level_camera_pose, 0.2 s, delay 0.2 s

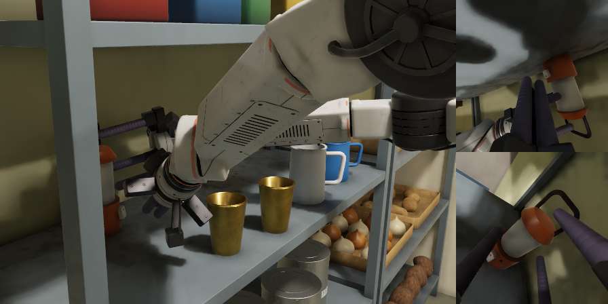R -221 245 840, -85 18 -49, -14 -98 -11, 100. L -128 306 770, -40 62 67, -88 -6 -47, 9. Camera 374, 0 26 97, 100 -1 0
R445561460415518451486402489100 L468577443460562567412494453009

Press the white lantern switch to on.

R437563456414518452486402489100 L462583452453559566412472462000
